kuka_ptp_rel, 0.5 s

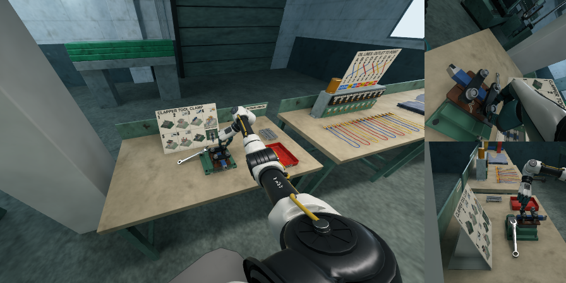R joints 51 33 46 59 -91 -96, 568 -450 994, 23 -7 -97, 29 96 0, 6, tips 18 32 124, 15 61 125, 7 45 63, -10 42 56, -22 42 51. Torso joints 456. Base. Camera 63 -50 1568, 65 -41 -65, -53 -85 0

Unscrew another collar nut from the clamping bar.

PTP_REL {A1 -4.62, A2 0.78, A3 7.47, A4 1.21, A5 2.37, A6 8.06}
GRIP(0.0)
SET_thumb({thumb_x -0.5, thumb_y -8.8, thumb_z 2.3})
SET_index({index_x -1.0, index_y 7.5, index_z 2.5})
